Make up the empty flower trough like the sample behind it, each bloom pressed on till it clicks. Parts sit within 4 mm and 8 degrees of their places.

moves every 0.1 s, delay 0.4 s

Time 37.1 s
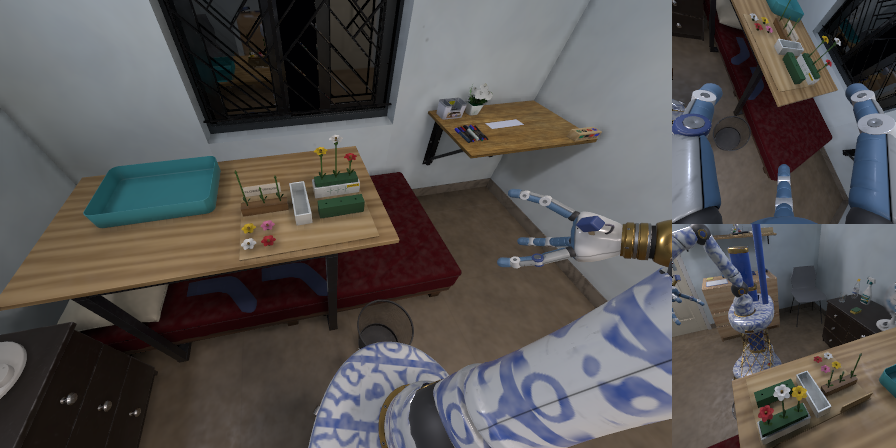C548 R594604337433552554557488582142t500418647i571541647m429541647e570536270

hold
B500503500
B501512500
B502525500
B503537500
B504545499
B504551499
B504553499
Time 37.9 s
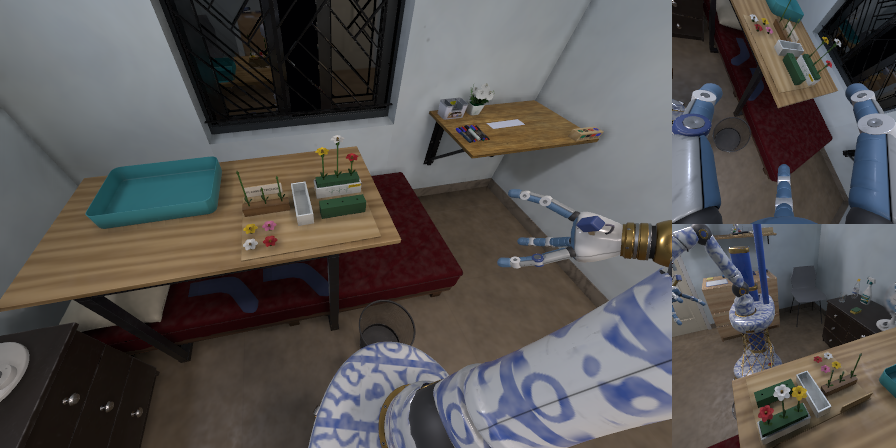C547 R594604337433552554557488582142t500418647i571541647m429541647e571536269

B504553500
B504548500
B504541500
B503532500
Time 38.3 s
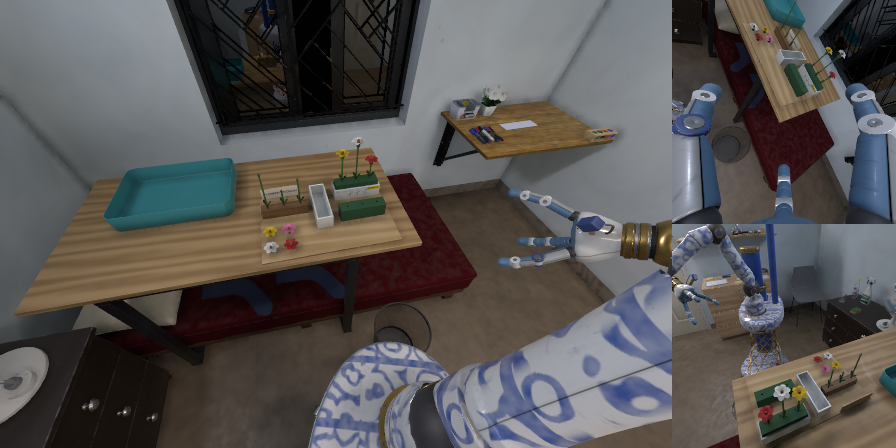C548 R594604337433552554557488582142t500418647i571541647m429541647e573536269

B502521500
B501510500
B505507500
B513514500
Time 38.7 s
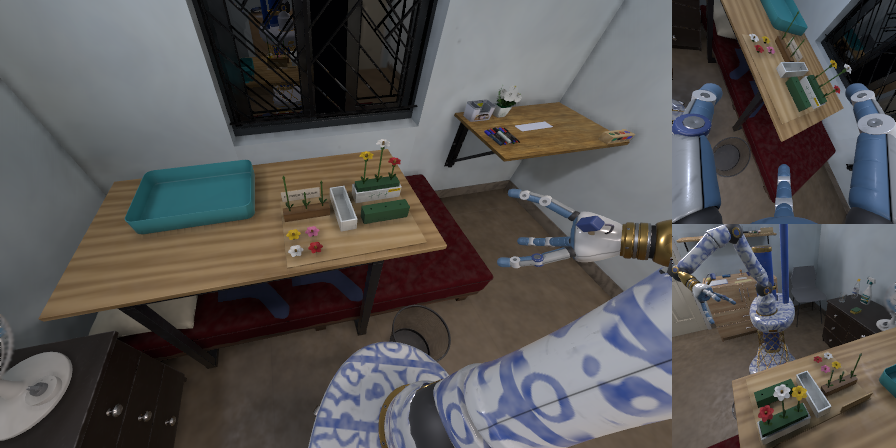C548 R594603337433552554557488582142t500418647i571541647m429541647e572536269

B522526500
B530536500
B536543500
B538546500
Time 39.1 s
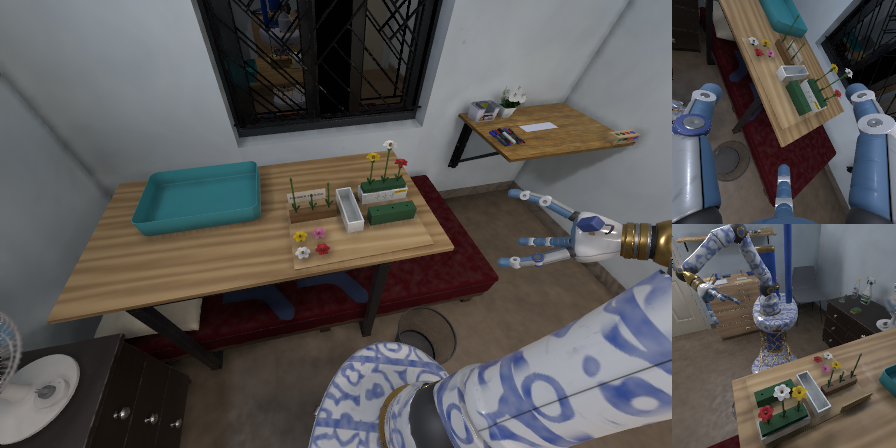C547 R594604337433552554557488581142t500418647i571541647m429541647e570536269

B540548500
B538545500
B534540500
B527532500
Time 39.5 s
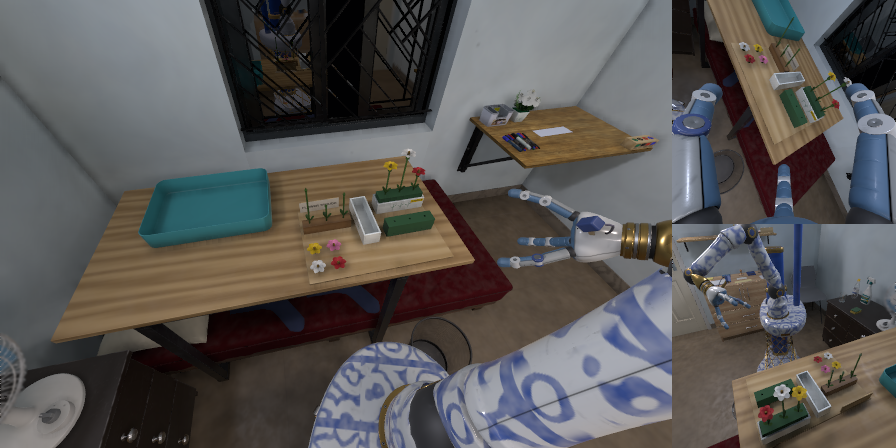C548 R594604337433552554557488582142t500418647i571541647m429541647e572536267

B519523500
B510513500
hold
hold
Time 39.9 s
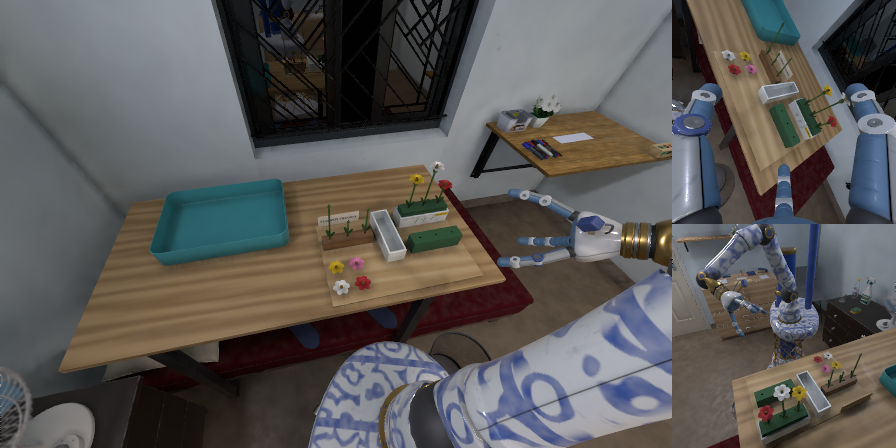C548 R594604337433552554557488582142t500418647i571541647m429541647e572536268

hold
hold
hold
hold
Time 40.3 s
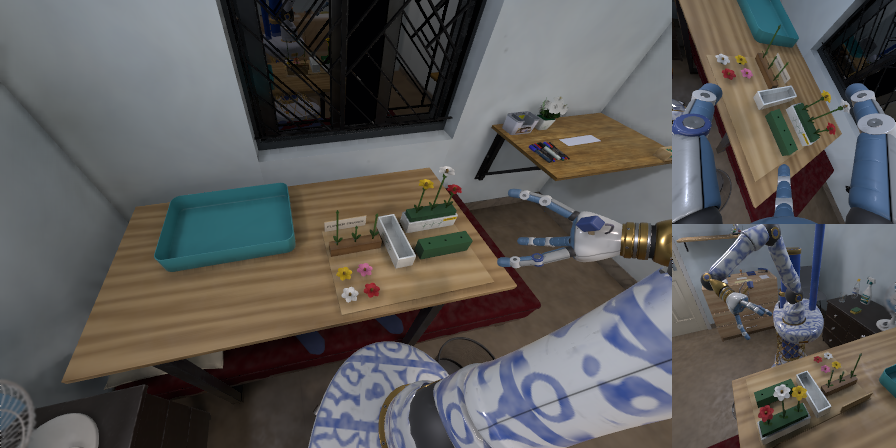C548 R594603337433552554557488582142t500418647i571541647m429541647e570536270

hold
R497500500498500500500
R492501499494501500500
R485502498488502499500
R478503496482503498500
R472505494476505497500
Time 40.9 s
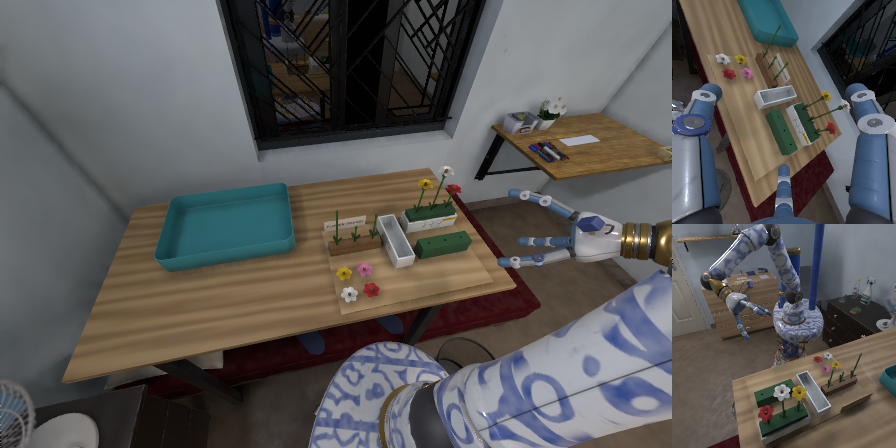C548 R594604337433552554557488582142t500418647i571541647m429541647e570536270

R469507491472507494500
R469511488470510487500
R477518491474511475500
R495523504488505462500
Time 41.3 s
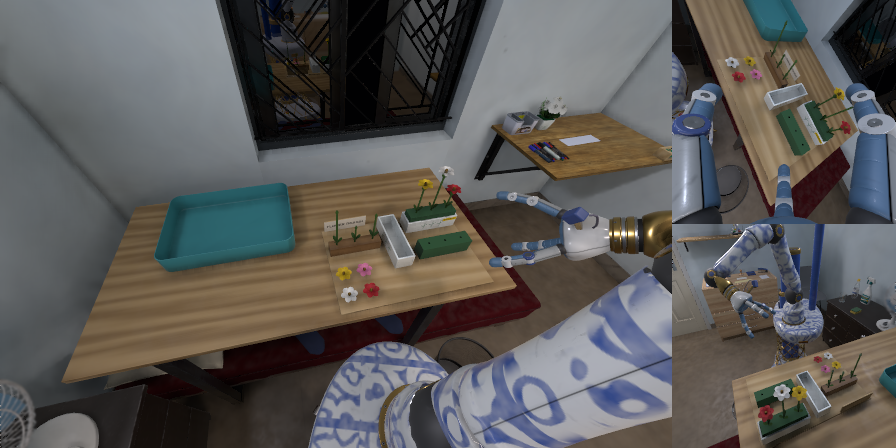C548 R588605336435561546559501581142t500418647i571541647m429541647e564534269

R513519521504492457500
R521509534514481457500e481499486
R519498542518475459500e488500485
R512487547519473462500e493500486
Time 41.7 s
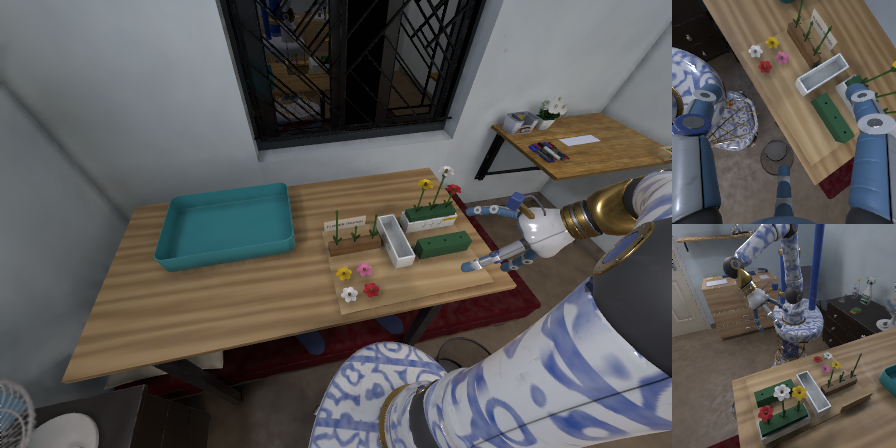C548 R577611331455586524572518567142t500418647i571541647m429541647e547530265

R505480548519472464500e497501488
R497476545519472467500e499500489
R491475539517475471500e501500491
R489476532514479476500
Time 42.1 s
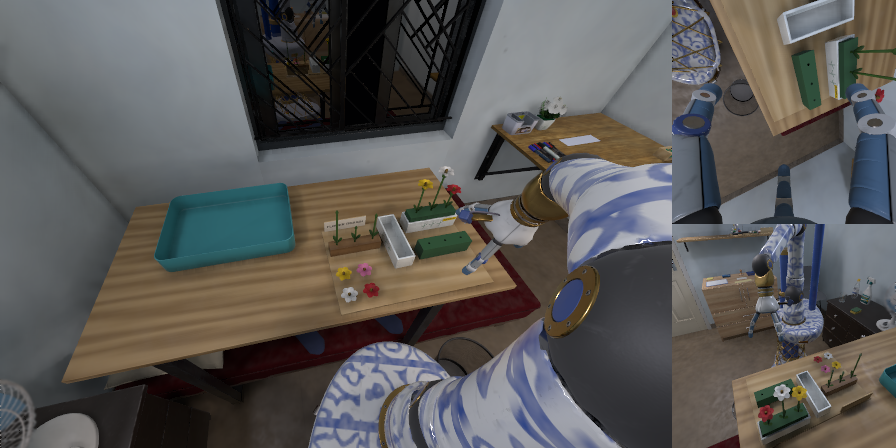C548 R585616344506594534551468579142t500418647i571541647m429541647e538529259

R488480525512483481500
R490485517509488487500
R493491510505494492500
R497496504502498497500
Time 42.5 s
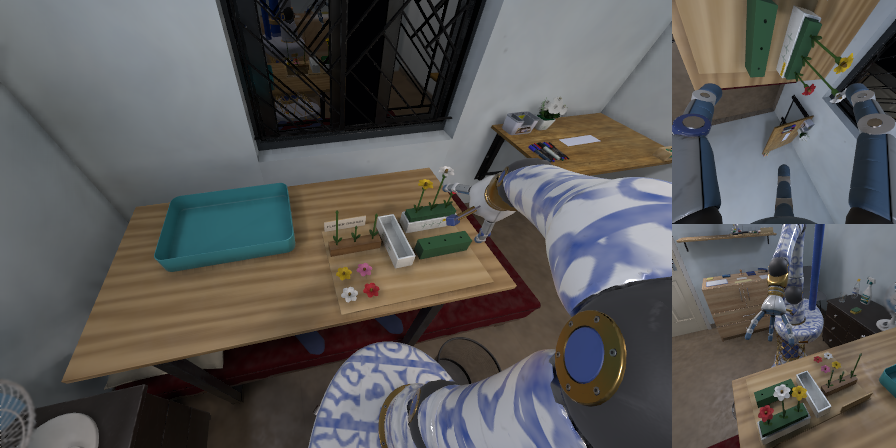C548 R585606364527573563496436576142t500418647i571541647m429541647e537529255

hold
hold
hold
R501506502496500501500t500503500i498499500m502499500
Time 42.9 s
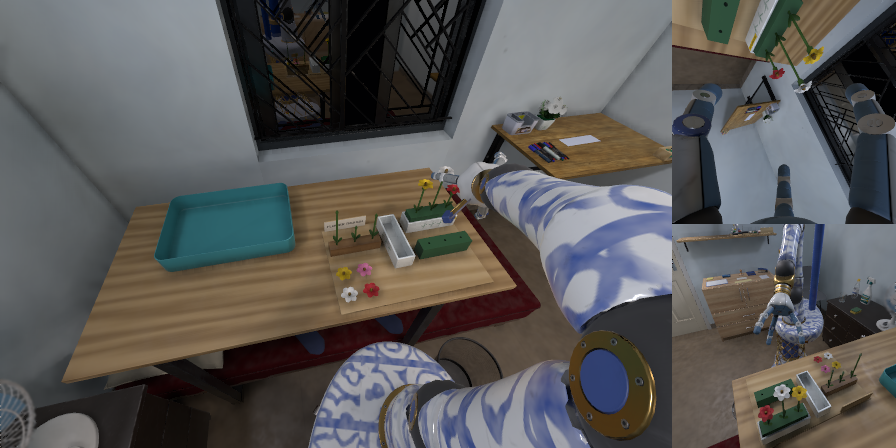C548 R581598372528558576468431565142t500418647i571541647m429541647e537529254

R502512504492500503500t500508500i493496500m507496500
R503519508487500505500t500512500i490494500m510494500
R503524509483500506500t500510500i491495500m509495500
R503527510482500506500t500508500i491495500m509495500
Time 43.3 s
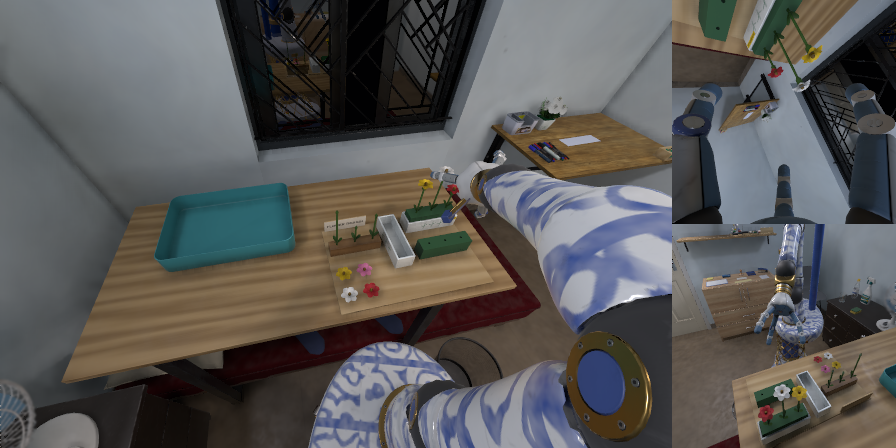C548 R581598372528558577468430564142t500418647i571541647m429541647e538529254

R503527510481500507500t500506500i491495500m509495500
R504526510481499507500t500505500i491495500m509495500
R504527511482499507500t500506500i491495500m509495500
R504528510482500506500t500507500i491495500m509495500
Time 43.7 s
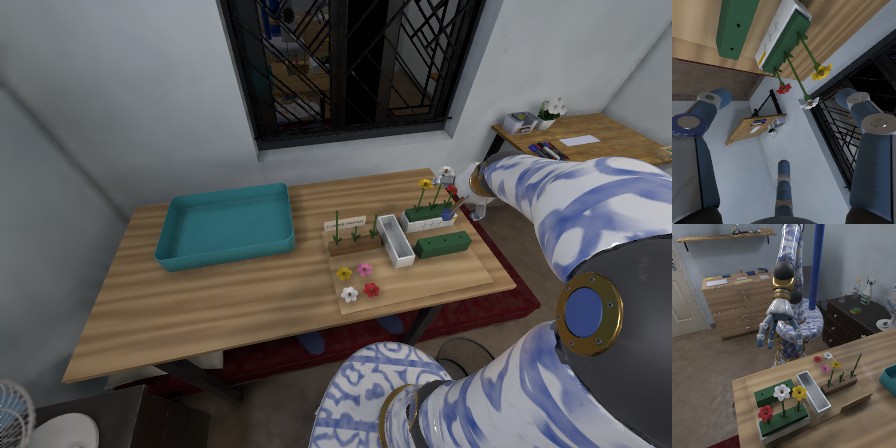C548 R582606375524572565472441575124t500430647i561535647m439535647e541529263

R503528509481500506500t500508500i492495500m508495500
R503532509481500506500t500508500i496498500m504498500
R502537508483500506500t500508500i497498500m503498500e512524545
R501544506484500506500t500499499i495497499m505497499e511527544
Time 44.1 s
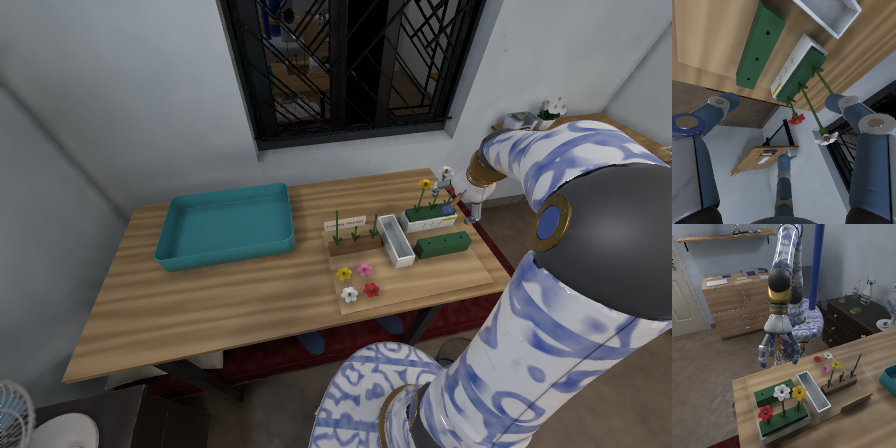C548 R583618378515589543476461589102t500438647i550529647m450529647e548532280

R501546504486500505500t500511498i478487495m522487495
R501538502489500504500t500502500i500500499m500500499
R500525501493500502500t500502501i506503501m494503501
R500511500497500501500t500498501
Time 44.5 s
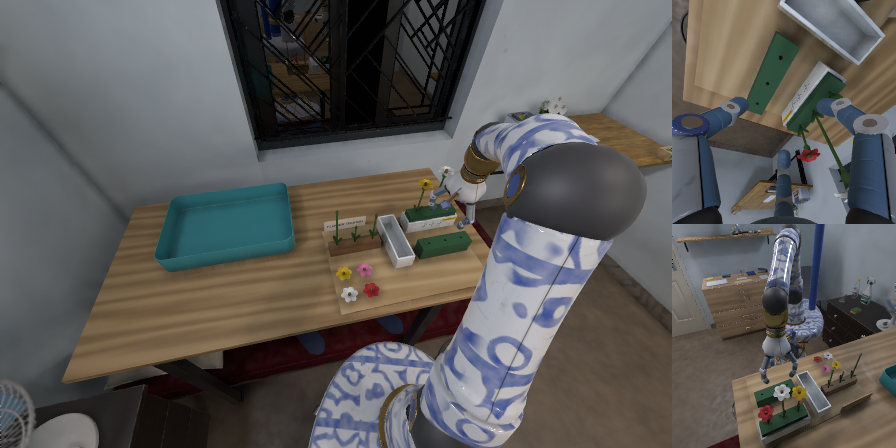C548 R584633381506598517479484597085t500448647i543525647m457525647e554541299

Ri505503501
hold
Rm499501500
hold
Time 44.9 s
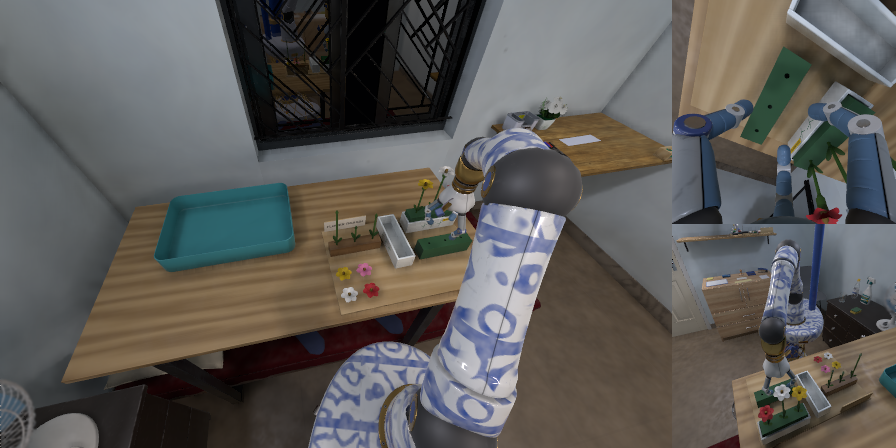C548 R584648382500600500480500598073t500452647i537521646m463521646e558551312

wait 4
R505502498
R510506496500499500500
R509514497
R504520499
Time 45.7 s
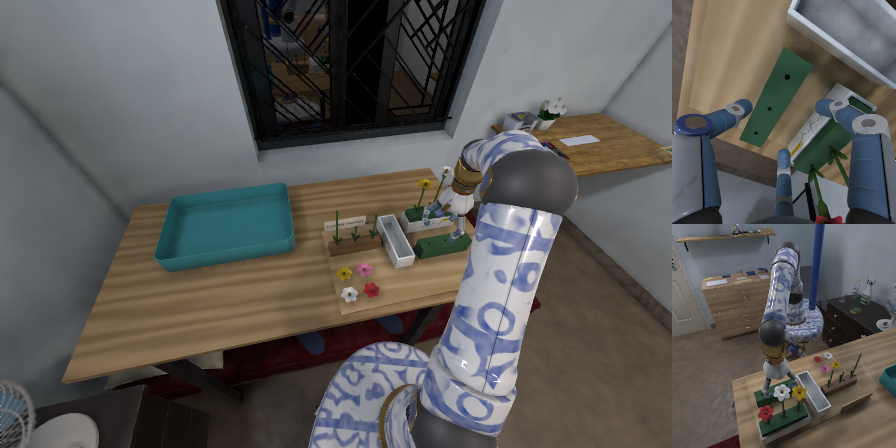C548 R584649382500600500480500598080t500452647i542524647m458524647e559551312

R501524500
R501523500
R500518499
R499510499
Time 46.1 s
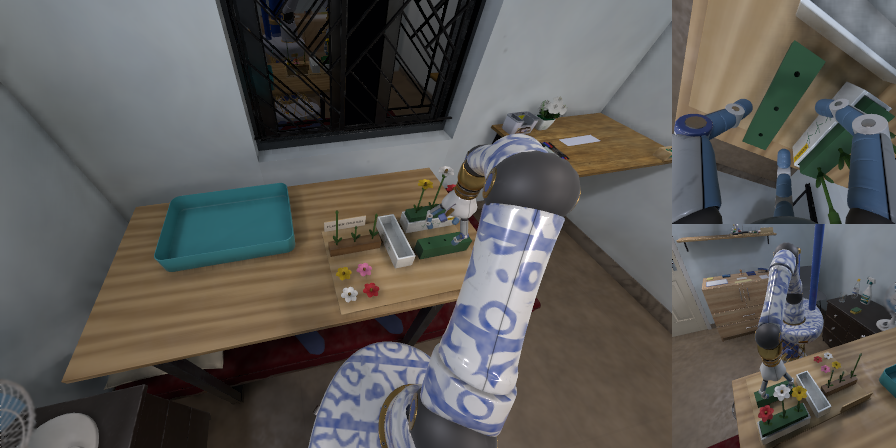C548 R587653381500600500479500598080t500452647i542524647m458524647e560552313

R500504500
hold
R500500500
Rt500503500i498499500m502499500
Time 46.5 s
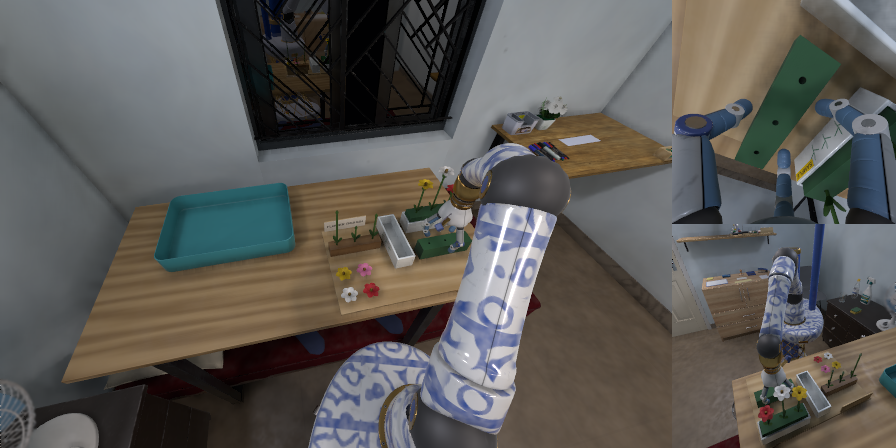C548 R587662380500600500479500598080t500452647i542524647m458524647e562556316

Rt500508500i493496500m507496500
Rt500512500i490494500m510494500
Rt500511500i490494500m510494500
Rt500504499i495497499m505497499
Rt500507498i492495498m508495498
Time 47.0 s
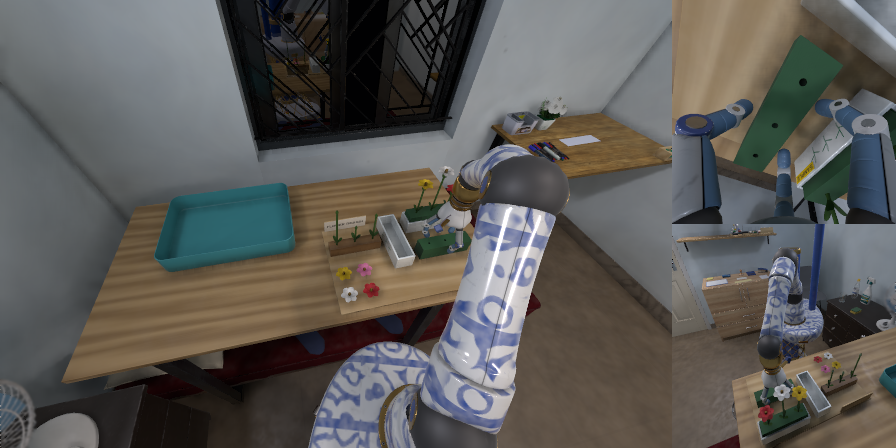C548 R587663380500600500479500598078t500453647i541524647m459524647e562556316

Rt500508497i492495497
Rt500510498i492494498m508494498
Rm506494498
Ri495493498
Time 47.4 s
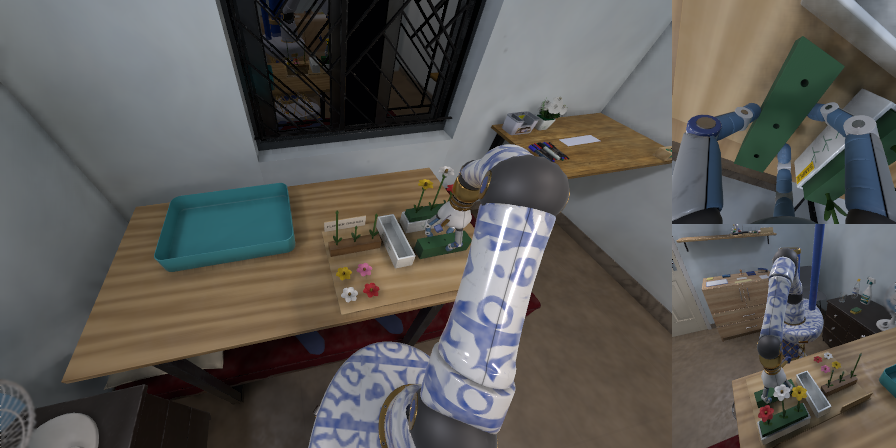C548 R587663380500600500479500598059t500462647i532519647m468519647e562556316

Rt500509498m505494498
R500498500
R500489500i496493499m504493499
R498477499
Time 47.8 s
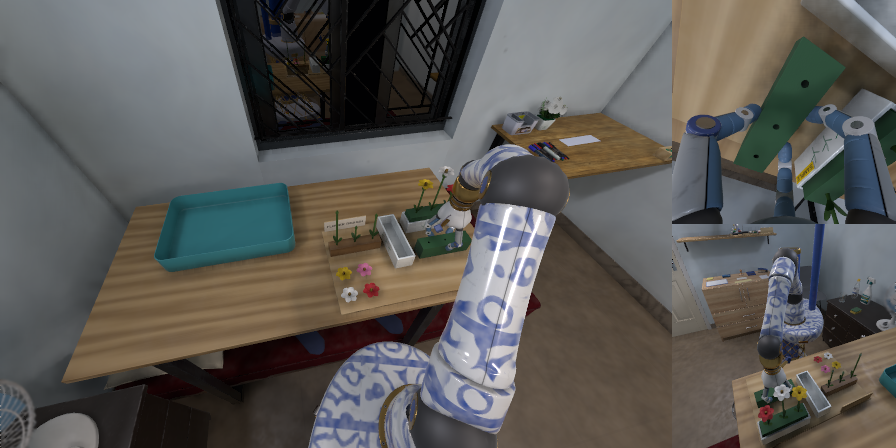C548 R587663380500600500479500598054t500463647i529518646m471518646e562556316

R493468496
R488465494500499500500
R487472494500493500500i493495498m507495498
R488483495500486500500
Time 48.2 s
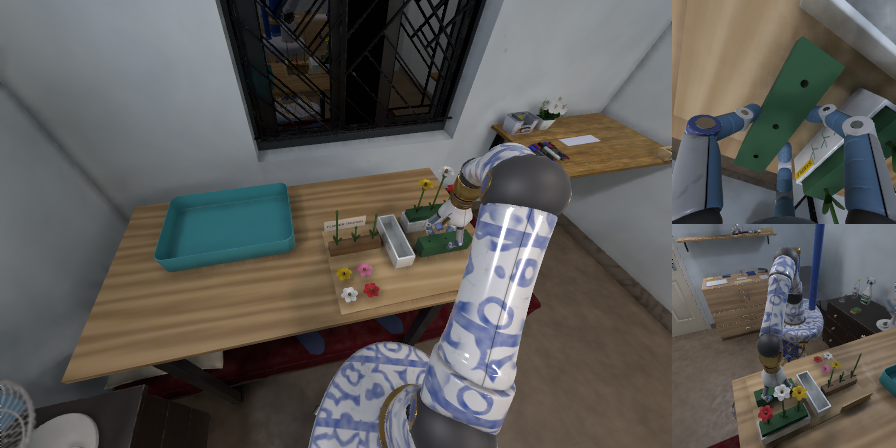C548 R587660380500600500479500598054t500463647i529518646m471518646e561555316

R489490495500482500500
R489493495500481500500
R488495495500480500500i496494498m504494498
R487496495499480500500
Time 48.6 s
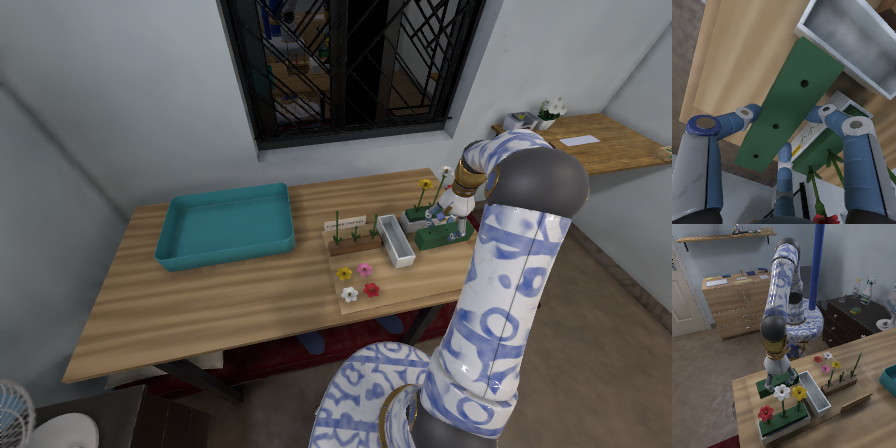C548 R583647378500600501472499596054t500463647i528518646m472518646e558549310

R486496494499481500500
R485497493500481500500
R484498492500481500500
R483499492500481500500
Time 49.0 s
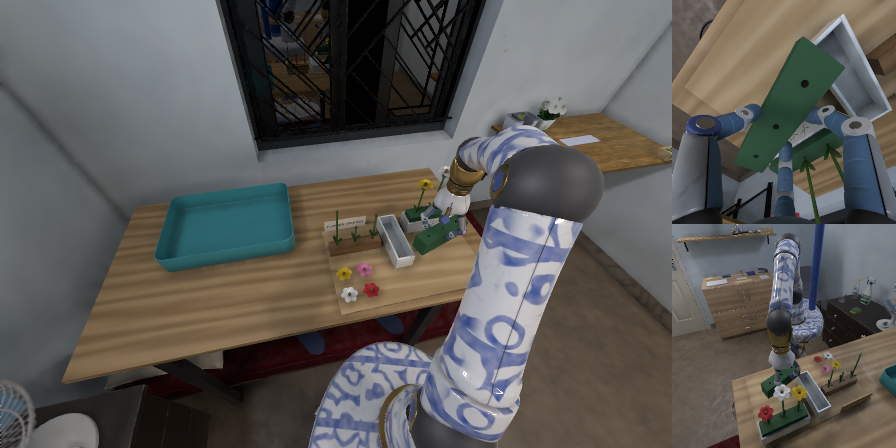C548 R578644376500600501446499584052t500463647i527518646m473518646e557546306

R483500493500481500500
R484500493500480501500i497493499m503493499
R484500492499480501500
R484500492500481500500
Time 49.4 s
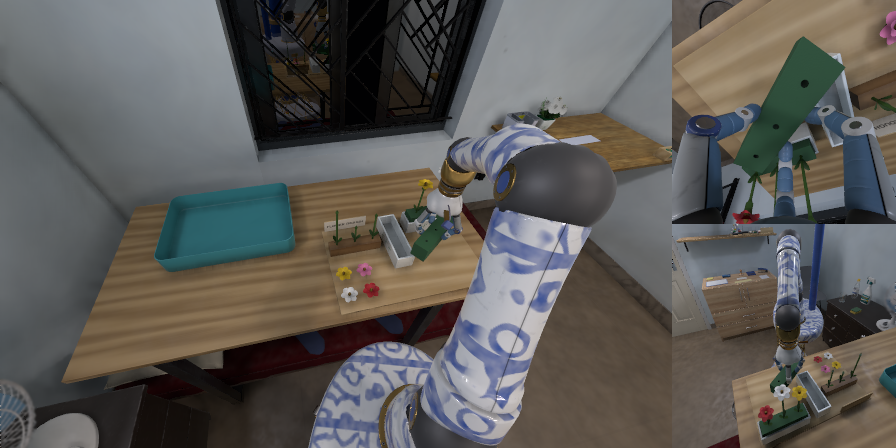C548 R571643373500600500425500566052t500463647i527518646m473518646e555543303

R483500493500481500500
R484500493500481500500
R486500494500481500500
R487500494500481500500
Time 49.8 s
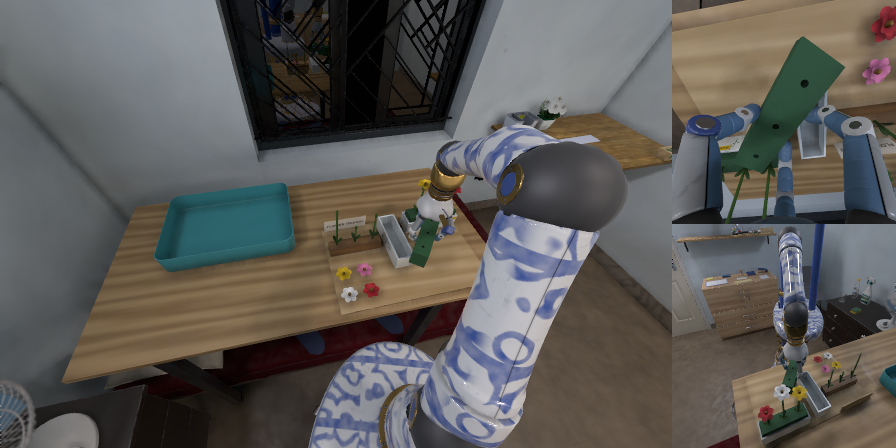C548 R564644370500600500409500541052t500463647i528518646m473518646e554541300

R487501494500480500500
R488501495500480500500
R490501496500481500500
R490502496500484500500
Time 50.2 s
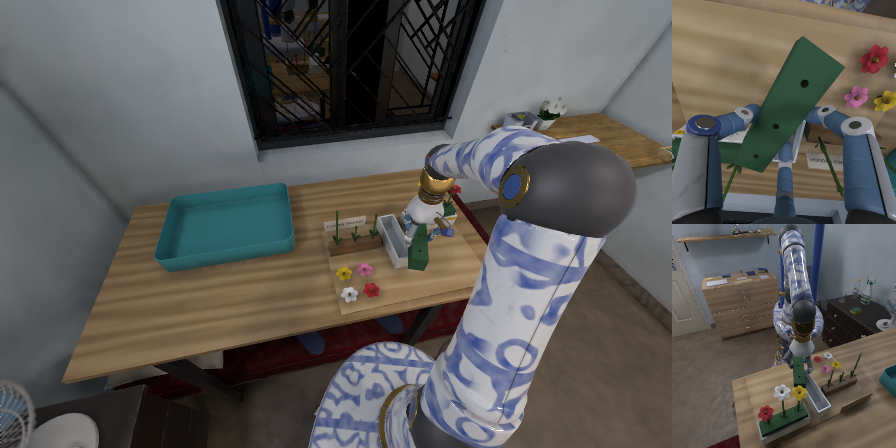C548 R558644368500600500402500517052t500462647i528518646m473518646e553540297

R487506494500490500500
R485509493
R490507495
R496503498
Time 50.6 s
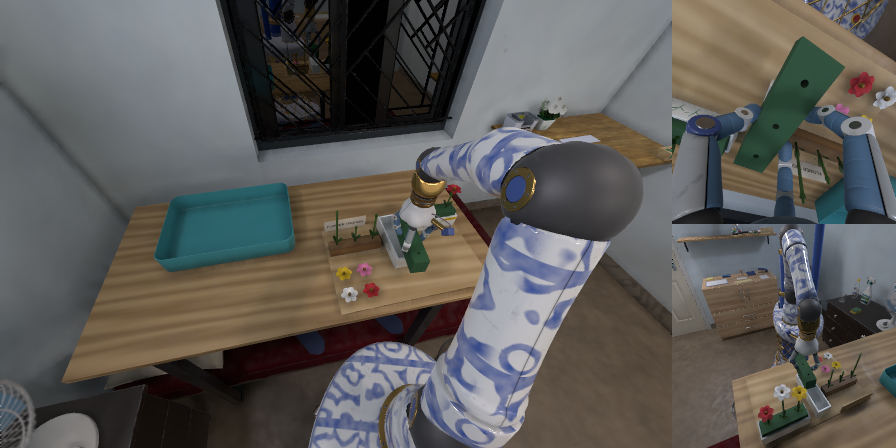C548 R552644366500600500401500485052t500462647i528518646m473518646e552539296

Ri498493498m502493498
hold
hold
hold
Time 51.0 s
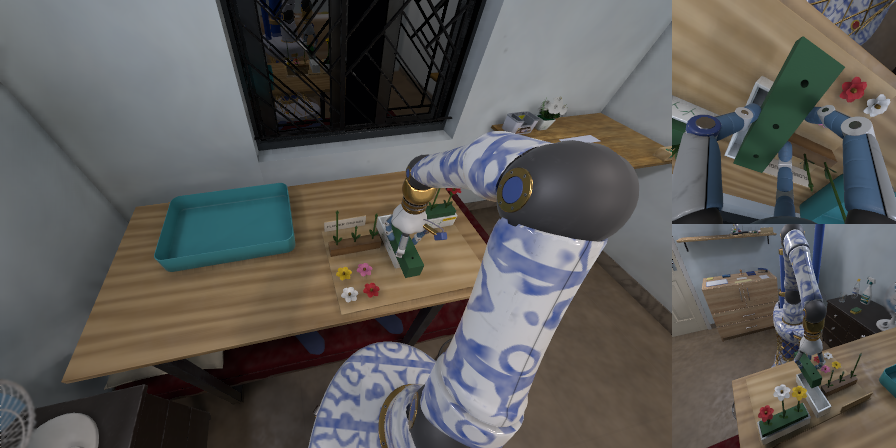C548 R548647364500600500402500479052t500462647i528518646m473518646e551539296

hold
R500500511499499500500
R499500523497499500500
R499500535496498499500
R498500539496498499500
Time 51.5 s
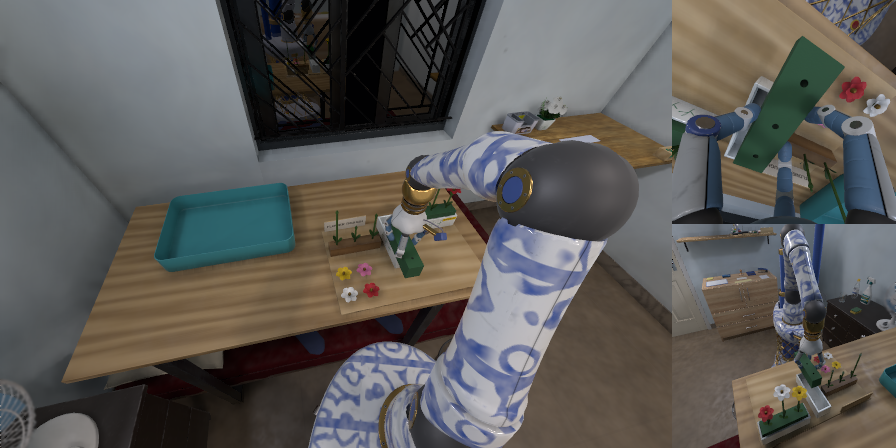C548 R547647363500600500402500479053t500462647i528517646m472517646e551539296

R499500533497499499500
R499500523i499493499m501493499
R500499510500500500500
hold
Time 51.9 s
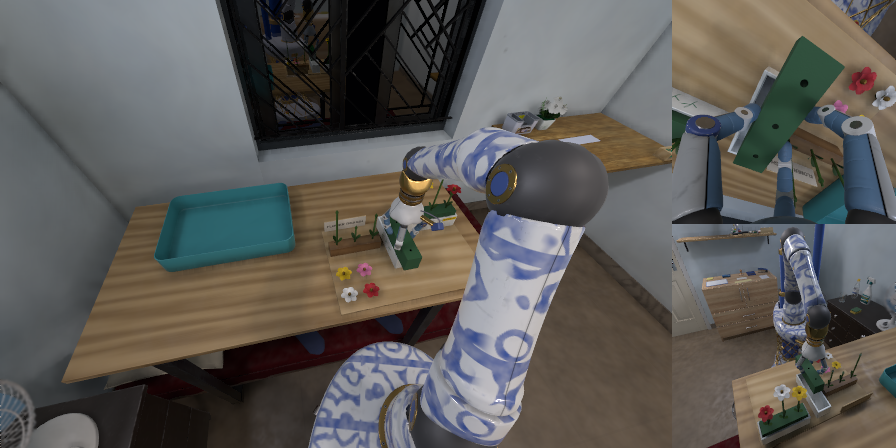C548 R547647372500600497403500478053t500462647i528517646m472517646e552543304

R500500500
hold
R500500500
R500501501
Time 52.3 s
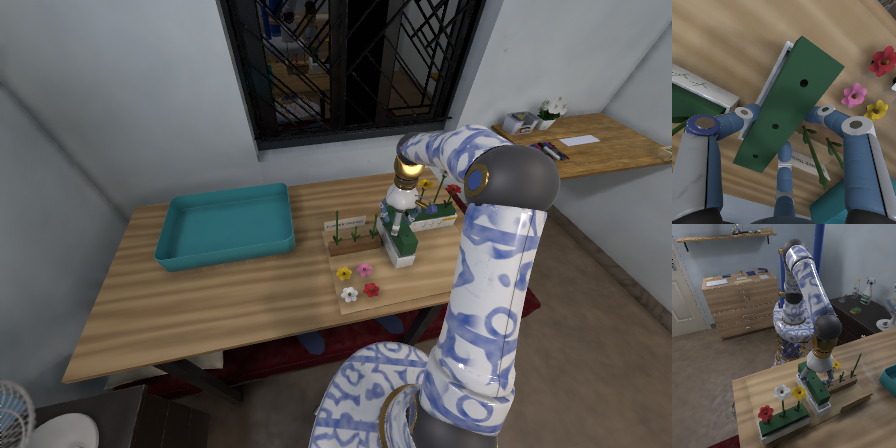C548 R547647382501600493403499477053t500462647i528517646m472517646e553550313

R500503502
R499504503
R499504503
R499503504
R500503504
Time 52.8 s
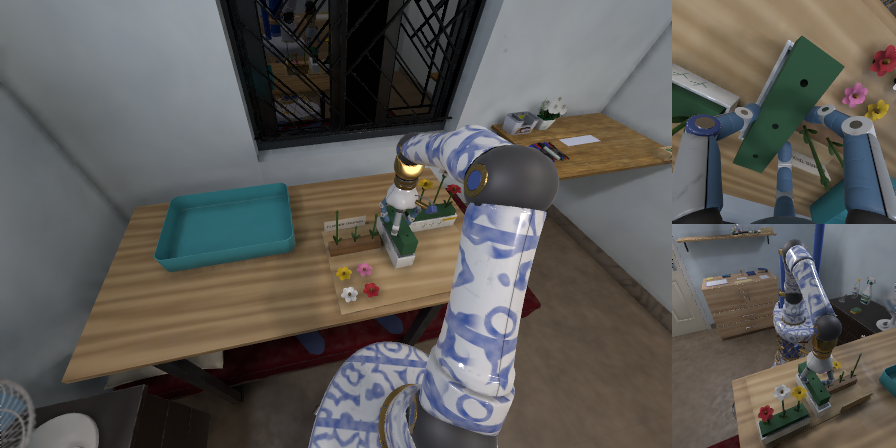C548 R547648383501600493403499477053t500462647i528517646m472517646e553550313

R500503502
R500502501501500500500
R500502500503500500500
R500502499504500501500
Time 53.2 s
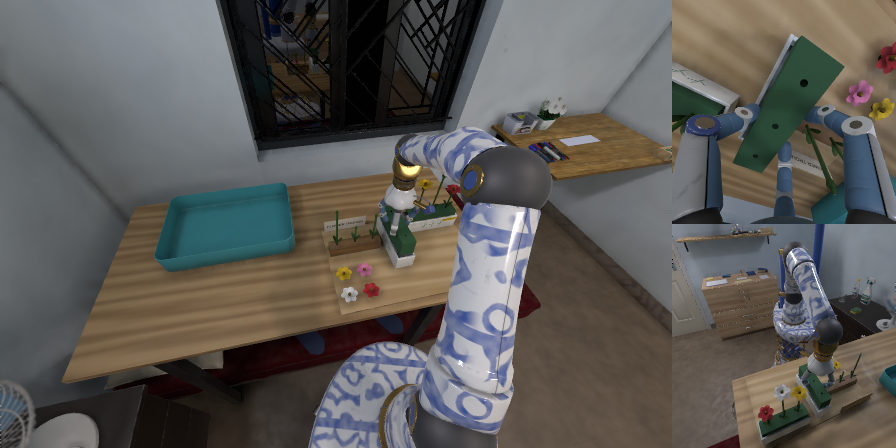C548 R547649384501600494403499477053t500462647i528517646m472517646e553552314

R500503498504500501500
R501503498504499501500
R500504498
R500505499
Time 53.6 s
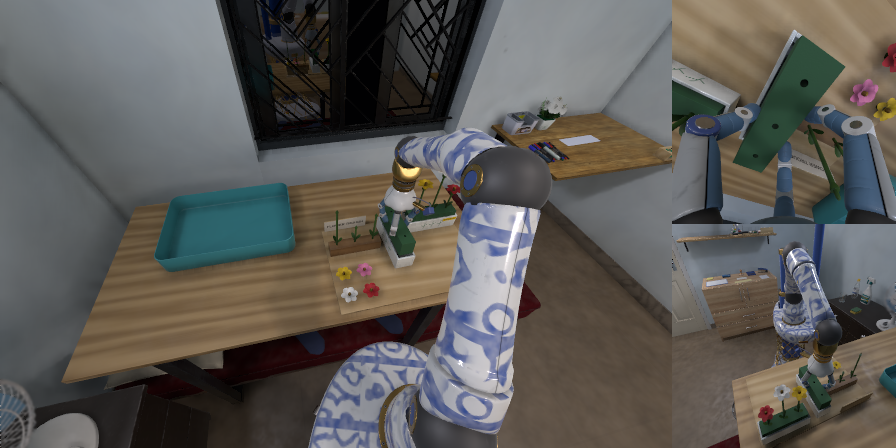C548 R547651385501600496403500477053t500462647i528517646m472517646e553552315

R500506500
R500506500
R500506500
R500506500
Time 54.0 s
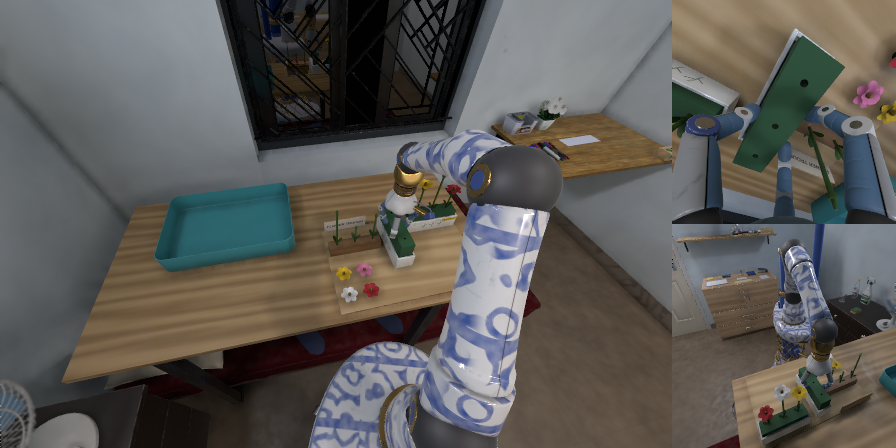C548 R547652384500600500403500476053t500462647i528517646m472517646e553550312

R500505500
R500505500
R500506500
R500506500
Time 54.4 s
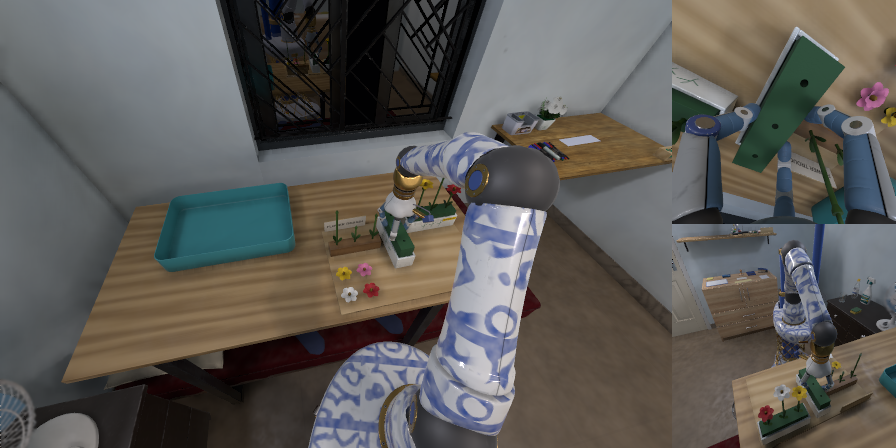C548 R547655384500600500403500476053t500462647i528517646m472517646e554551313

R500505500
R500504500
R500504500
R500504500
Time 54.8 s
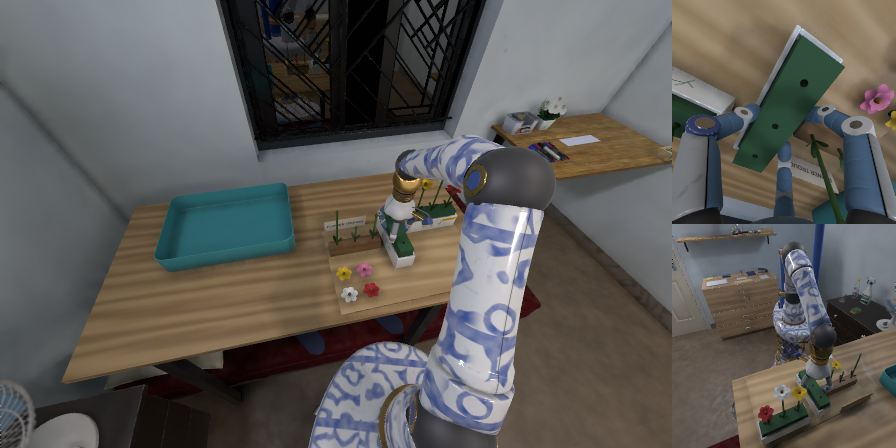C548 R547657384500600500403500476053t500462647i528517646m472517646e554552314

R500503500
R500500500
hold
hold
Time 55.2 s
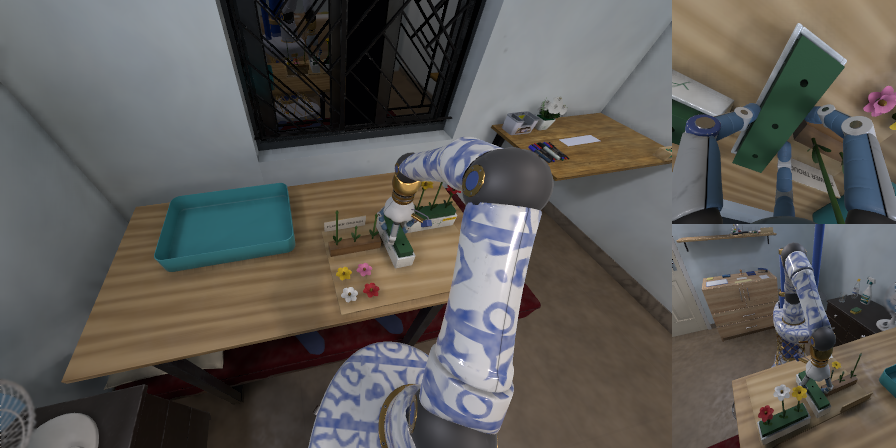C548 R547659384500600500403500476053t500462647i528517646m472517646e554552315

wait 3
Ri498495499m501495499
Rt500505499i499497500m500497500
Rt500499500i501500500m499500500
Ri501500500m499500500
Rt500499500i502501500m498501500
Rt500498500i503501500m497501500
Rt500497500i504501500m496501500
Rt500494499i508503500m492503500
Rt500497500
Ri505502501m495503501
